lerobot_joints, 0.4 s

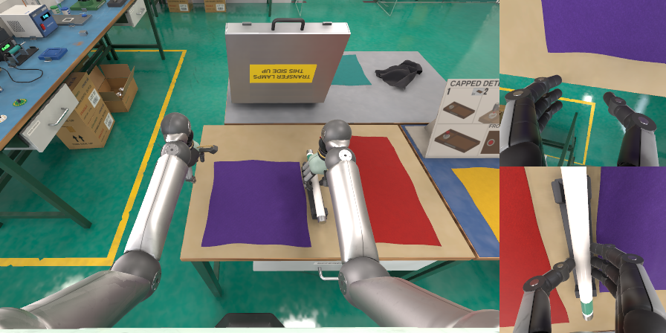R joints 22 0 0 85 0 -107 -88, 589 -233 853, 1 1 -100, 3 100 1, 21, tips 0 -20 144, 23 19 146, 0 19 146, -23 19 146. L joints 25 0 -10 86 15 -101 -5, 629 194 876, 17 0 -99, -99 0 -17, 64, tips 0 42 145, 23 -40 147, 0 -40 147, -23 -40 147. Torso joints 803. Base. Head 0 52. Camera 131 -1 1523, 62 0 -79, 0 -100 0
{"right_j1.pos": 22.3, "right_j2.pos": -0.3, "right_j3.pos": 0.2, "right_j4.pos": 85.4, "right_j5.pos": 0.0, "right_j6.pos": -106.9, "right_j7.pos": -88.1, "right_grip.pos": 17, "right_thumb_x.pos": 0.0, "right_thumb_y.pos": -19.6, "right_thumb_z.pos": 144.1, "right_index_x.pos": 23.0, "right_index_y.pos": 18.9, "right_index_z.pos": 146.1, "right_middle_x.pos": 0.0, "right_middle_y.pos": 19.0, "right_middle_z.pos": 146.1, "right_ring_x.pos": -23.0, "right_ring_y.pos": 19.1, "right_ring_z.pos": 146.1, "left_j1.pos": 24.7, "left_j2.pos": 0.4, "left_j3.pos": -9.8, "left_j4.pos": 85.6, "left_j5.pos": 14.9, "left_j6.pos": -100.6, "left_j7.pos": -5.4, "left_grip.pos": 51, "left_thumb_x.pos": 0.0, "left_thumb_y.pos": 41.9, "left_thumb_z.pos": 144.9, "left_index_x.pos": 23.0, "left_index_y.pos": -40.2, "left_index_z.pos": 146.6, "left_middle_x.pos": 0.0, "left_middle_y.pos": -40.2, "left_middle_z.pos": 146.6, "left_ring_x.pos": -23.0, "left_ring_y.pos": -40.2, "left_ring_z.pos": 146.6, "t1.pos": 802.7, "forward.pos": 0.0, "left.pos": 0.0, "turn_left.pos": 0.0, "pan.pos": -0.1, "tilt.pos": 51.6}

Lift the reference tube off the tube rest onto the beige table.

{"right_j1.pos": 22.7, "right_j2.pos": -0.9, "right_j3.pos": -6.1, "right_j4.pos": 87.0, "right_j5.pos": 7.3, "right_j6.pos": -107.8, "right_j7.pos": -72.6, "right_grip.pos": 5, "right_thumb_x.pos": 0.0, "right_thumb_y.pos": -3.4, "right_thumb_z.pos": 137.9, "right_index_x.pos": 23.0, "right_index_y.pos": 9.2, "right_index_z.pos": 143.1, "right_middle_x.pos": 0.0, "right_middle_y.pos": 9.3, "right_middle_z.pos": 143.1, "right_ring_x.pos": -23.0, "right_ring_y.pos": 9.4, "right_ring_z.pos": 143.1, "left_j1.pos": 24.7, "left_j2.pos": 0.4, "left_j3.pos": -9.8, "left_j4.pos": 85.6, "left_j5.pos": 14.9, "left_j6.pos": -100.6, "left_j7.pos": -5.4, "left_grip.pos": 51, "left_thumb_x.pos": 0.0, "left_thumb_y.pos": 42.0, "left_thumb_z.pos": 144.8, "left_index_x.pos": 23.0, "left_index_y.pos": -41.3, "left_index_z.pos": 146.7, "left_middle_x.pos": 0.0, "left_middle_y.pos": -41.3, "left_middle_z.pos": 146.7, "left_ring_x.pos": -23.0, "left_ring_y.pos": -41.3, "left_ring_z.pos": 146.7, "t1.pos": 802.7, "forward.pos": -0.1, "left.pos": 0.1, "turn_left.pos": 0.0, "pan.pos": -0.2, "tilt.pos": 51.6}
